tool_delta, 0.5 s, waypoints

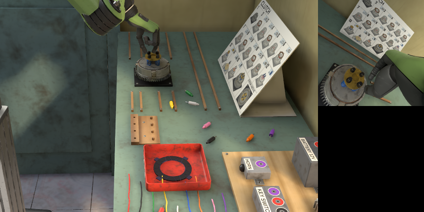R -14 686 1487, 7 99 -10, 99 -8 -11, 6, tips 15 31 124, 16 62 126, 6 43 74, -10 40 66. Base. Camera 814, 2 53 85, 100 -3 0

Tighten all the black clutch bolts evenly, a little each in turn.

R507511501495492466501t500501500i500500500m500500500r500500500 B500500500
